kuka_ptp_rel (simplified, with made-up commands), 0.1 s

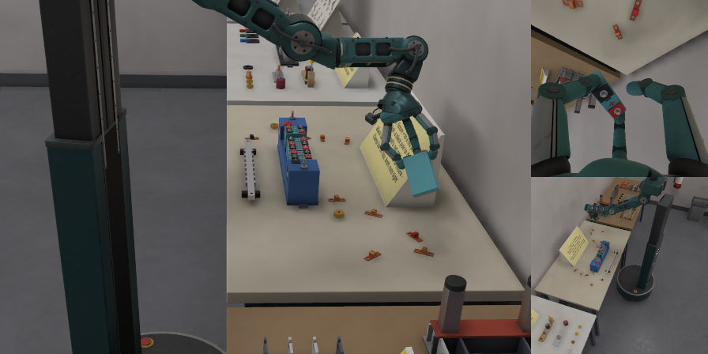R joints -15 52 38 -30 -112 -3, 648 32 224, 41 -36 -84, 87 43 25, 50, tips 0 -39 153, 17 10 148, -35 20 153. Torso joints 818. Base. Camera 495 -1419 856, -12 89 -44, 99 15 3

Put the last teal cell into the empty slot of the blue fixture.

PTP_REL {A1 -2.24, A2 -0.89, A3 0.21, A4 -4.55, A5 -0.14, A6 -8.25}
GRIP(34.2)
